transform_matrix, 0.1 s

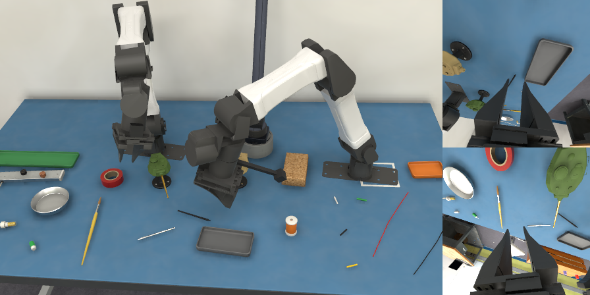R 281 -270 150, 37 -12 -92, -48 83 -30, 28. L 316 -1 86, -7 -30 -95, 100 1 -7, 28. Camera 1135 231 897, -76 -23 -61, -24 97 -6
right matrix: -0.798 -0.477 0.369 0.281 -0.549 0.827 -0.120 -0.270 -0.249 -0.298 -0.922 0.150; gripper: 0.028
left matrix: -0.029 0.997 -0.068 0.316 0.953 0.007 -0.304 -0.001 -0.303 -0.074 -0.950 0.086; gripper: 0.028

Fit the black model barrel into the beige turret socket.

right matrix: -0.798 -0.477 0.369 0.281 -0.550 0.827 -0.120 -0.270 -0.248 -0.299 -0.922 0.150
left matrix: 0.097 0.994 -0.057 0.321 0.959 -0.108 -0.261 -0.032 -0.266 -0.030 -0.964 0.083
